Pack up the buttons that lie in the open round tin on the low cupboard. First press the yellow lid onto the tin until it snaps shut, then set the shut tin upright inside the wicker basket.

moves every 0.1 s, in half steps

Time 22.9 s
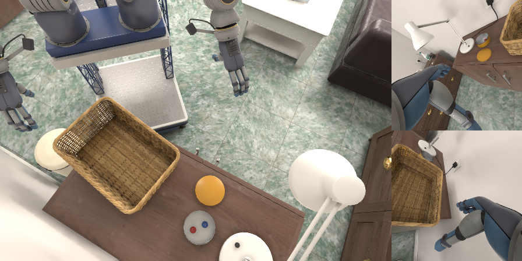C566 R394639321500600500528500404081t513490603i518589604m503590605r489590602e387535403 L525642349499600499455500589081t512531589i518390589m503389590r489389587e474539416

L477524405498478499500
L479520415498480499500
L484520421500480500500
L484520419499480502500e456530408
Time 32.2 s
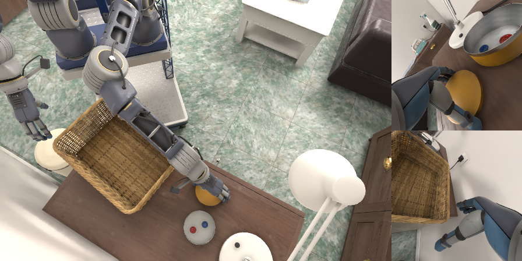C566 R394656321500600500528500404081t513490603i518589604m503590605r489590602e387552403 L518707277502600495412504547081t513522597i518405601m503400600r489407601e442629347

hold
Li500504502m500504501r500504502
L499508504
L499506504i500505502m500504502
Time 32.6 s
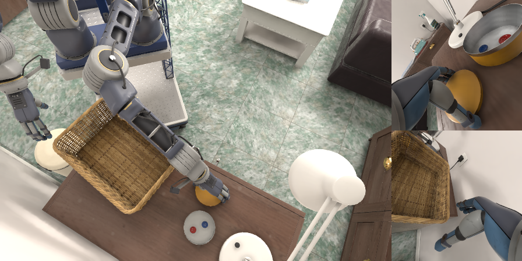C566 R394656321500600500528500404081t513490603i518589604m503590605r489590602e387552403 L517707277500600496412502547081t513519598i518405601m503401600r489406601e443629347

L499504504
hold
L498502506
L498500506
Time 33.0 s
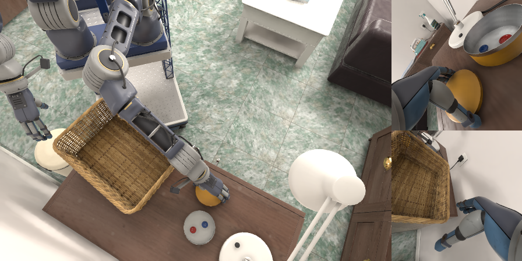C566 R394656321500600500528500404081t513490603i518589604m503590605r489590602e387552403 L517707277500600496412502547081t513519599i518405601m504402601r490407601e442628347

L497500503
L497498503i500506503m499502501r500504501
L499496504
L499496502
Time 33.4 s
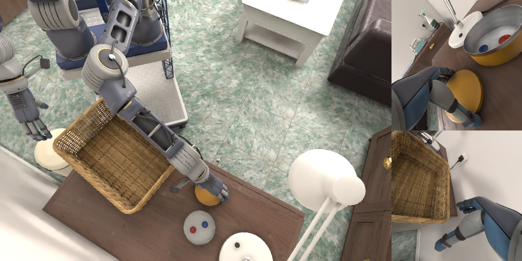C566 R394656321500600500528500404081t513490603i518589604m503590605r489590602e387552403 L517707278500600496412502547081t513518599i518405602m503404602r489408602e442628347

L499494502
L499492502
L499486502
L501482503
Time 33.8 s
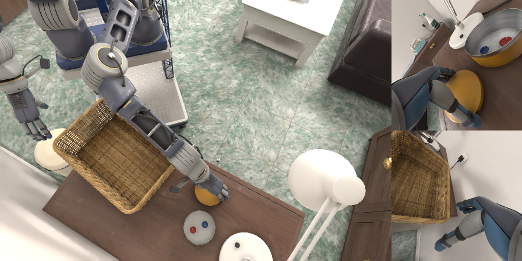C566 R394656321500600500528500404081t513490603i518589604m503590605r489590602e387552403 L517705278500600496412502547081t514519599i518405602m503404602r489409602e442627347

L501478503
L499472502
L500462500500504500500
L499452497500508500500t498498501i499507502m501501500r501502501
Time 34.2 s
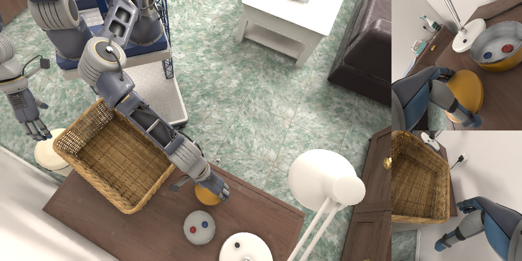C566 R394656321500600500528500404081t513490603i518589604m503590605r489590602e387552403 L517698278500600496413502549081t514519599i518405602m503404602r489409602e442623348

L496446488500516500500e508466507
L489446474498526499500
L483462455498530499500
L476480441498532499500
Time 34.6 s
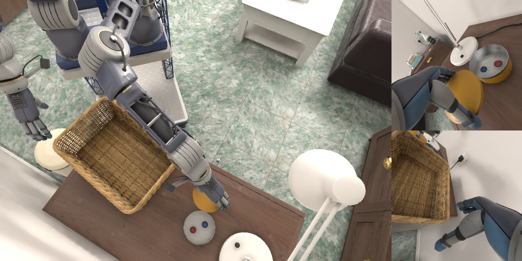C566 R394656321500600500528500404081t513490603i518589604m503590605r489590602e387552403 L514689270499600495424502565081t512520598i518406602m504405602r490409602e446616349

L475494437498532499500
L474496434498532499500
L476498439498530499500
L479500445498528499500
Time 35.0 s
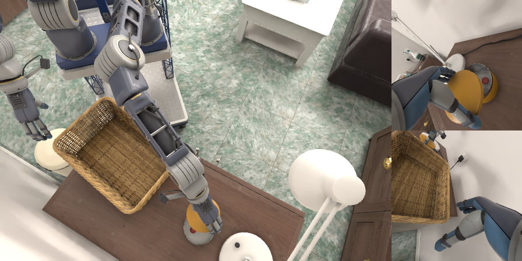C566 R394656321500600500528500404081t513490603i518589604m503590605r489590602e387552403 L509689256499600495441503581081t512520598i518406602m504405602r490409602e454621348

L481504454498522499500
L486508465498518499500
L491510479497514501500
L497510492499510502500
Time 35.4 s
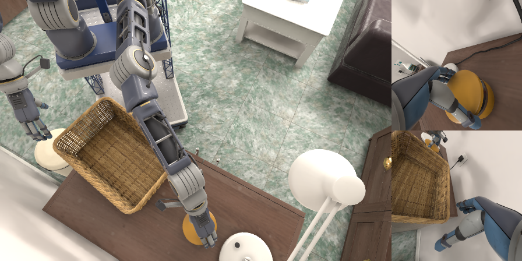C566 R394656321500600500528500404081t513490603i518589604m503590605r489590602e387552403 L507691249498600494452504587081t512520598i518406602m504405602r490409602e461628347

L499506497
hold
L499498502498500499500
hold
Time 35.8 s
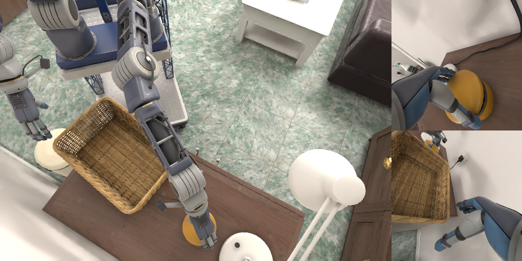C566 R394656321500600500528500404081t513490603i518589604m503590605r489590602e387552403 L506692248498600494453504588081t512520598i518406602m504405602r490409602e462629347

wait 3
Lt500497501i500505502
hold
hold
L501504498505500493500
L500512496511500487500
L496516499509500488500
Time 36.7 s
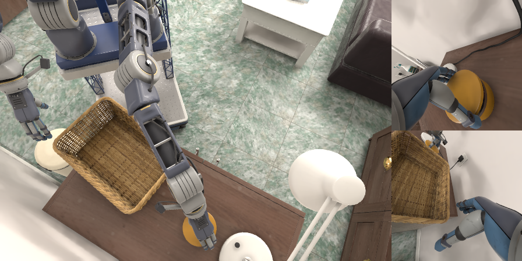C566 R394656321500600500528500404081t513490603i518589604m503590605r489590602e387552403 L506693248503600498453503588081t513519599i518406602m504405602r490409602e463634346

L496512500505500493500
L497506501
L501502503
L503498503
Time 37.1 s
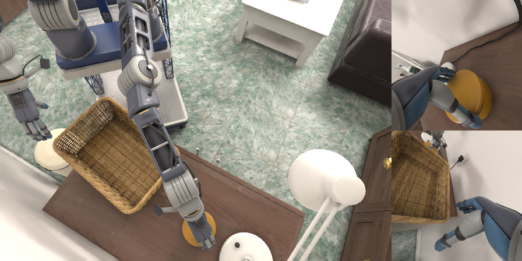C566 R394656321500600500528500404081t513490603i518589604m503590605r489590602e387552403 L506695247506600501453502588081t513519599i518406602m504405602r490409602e464637346

L502498505
L504498506
L504498506
L504498506
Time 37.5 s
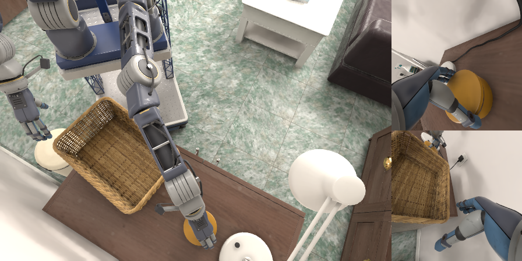C566 R394656321500600500528500404081t513490603i518589604m503590605r489590602e387552403 L507696248506600501453502588081t513519599i518406602m504405602r490409602e464636346

L502496505
L504496506
L504498506
hold
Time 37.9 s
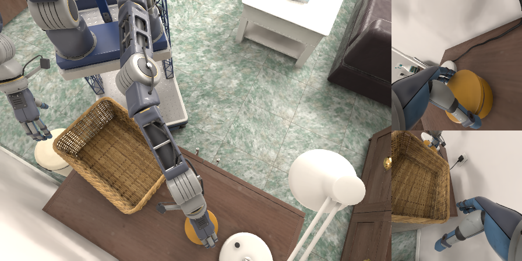C566 R394656321500600500528500404081t513490603i518589604m503590605r489590602e387552403 L508695249506600500453502588081t513519599i518406602m504405602r490409602e463635346

L500500504497500501500
L502500505496500505500
L502500505495500507500
L502502505495500507500
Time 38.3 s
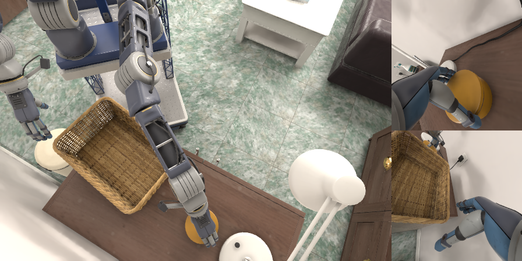C566 R394656321500600500528500404081t513490603i518589604m503590605r489590602e387552403 L508696249503600498453503588081t513519599i518406602m504405602r490409602e463633346

L501504503493500506500
L501504503
hold
hold
hold
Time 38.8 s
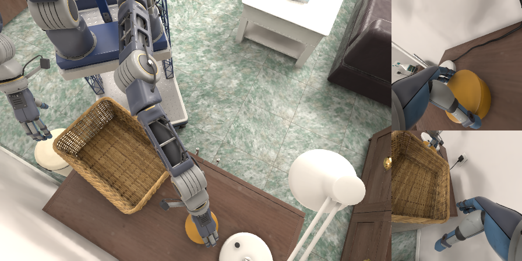C566 R394656321500600500528500404081t513490603i518589604m503590605r489590602e387552403 L508697249500600495453504588081t513519599i518406602m504405602r490409602e463632346

L500502504t499495502i499509503m500503501
L500508504t499490504i499512504m500504501r500503500
L499510504t499489504i499513504
L499516504
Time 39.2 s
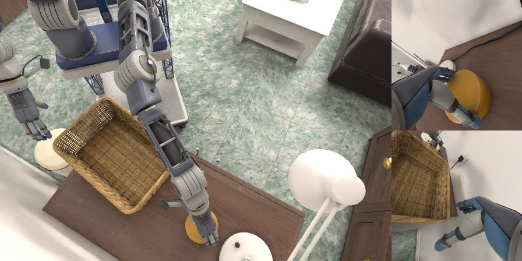C566 R394656322500600500528500404081t513490603i518589604m503590605r489590602e387552403 L508698249500600495453505588081t513519599i518406602m504406602r489409601e463632346

L498520506r501502500
L500520506r501501500
L500522506
L500522506
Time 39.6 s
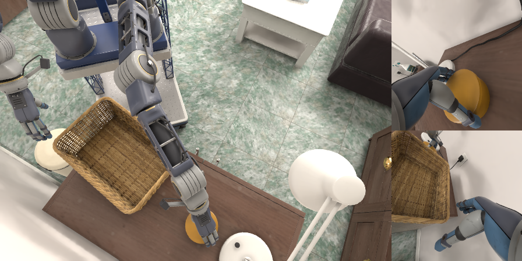C566 R394656322500600500528500404081t513490603i518589604m503590605r489590602e387552403 L508699249500600494453505588081t513519599i518405601m504405602r490408601e463632346

L500522506
Lt499491503i499514504m501504501
hold
hold
L498512506t499493502i499512504m500504501
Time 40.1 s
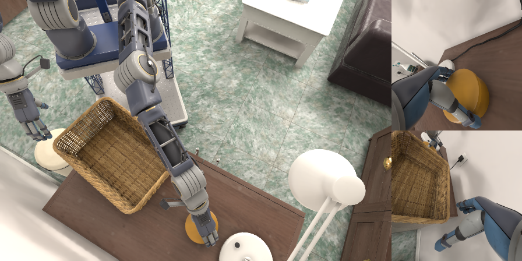C566 R394657321500600500528500404081t513490603i518589604m503590605r489590602e387552403 L508699249501600494453505588081t513519599i518405601m504405602r490408601e463633346

L499506504
L499498504t499494502
L497490503i500511504m500503501
L497480503t499495502
